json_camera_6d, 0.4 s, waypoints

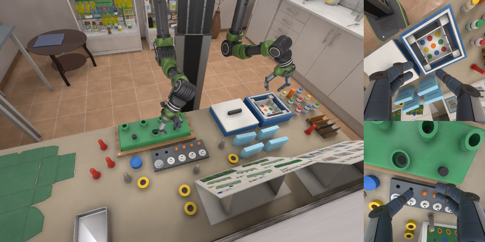R -56 42 841, -4 62 78, 81 -44 39, 43, tips 0 -31 145, 12 30 146, -12 29 146. L 508 -183 941, -4 63 78, 96 24 -15, 44, tips 0 31 145, 12 -30 147, -12 -30 147. Base. Camera 814, 4 -63 -78
{"right": {"position": [-0.056, 0.042, 0.841], "rotation": [-0.585, -0.648, 0.488, 0.810, -0.439, 0.389], "gripper": 0.043, "thumb": [0.000, -0.031, 0.145], "index": [0.012, 0.030, 0.146], "middle": [-0.012, 0.029, 0.146]}, "left": {"position": [0.508, -0.183, 0.941], "rotation": [0.283, -0.740, 0.610, 0.958, 0.244, -0.149], "gripper": 0.044, "thumb": [0.000, 0.031, 0.145], "index": [0.012, -0.030, 0.147], "middle": [-0.012, -0.030, 0.147]}, "base": [0.000, 0.000, 0.000]}

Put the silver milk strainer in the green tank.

{"right": {"position": [-0.110, 0.155, 0.770], "rotation": [-0.865, -0.411, 0.289, 0.501, -0.662, 0.557], "gripper": 0.043, "thumb": [0.000, -0.031, 0.145], "index": [0.012, 0.030, 0.146], "middle": [-0.012, 0.029, 0.146]}, "left": {"position": [0.508, -0.183, 0.941], "rotation": [0.283, -0.741, 0.609, 0.958, 0.244, -0.149], "gripper": 0.044, "thumb": [0.000, 0.031, 0.145], "index": [0.012, -0.031, 0.147], "middle": [-0.012, -0.031, 0.147]}, "base": [0.000, 0.000, 0.000]}
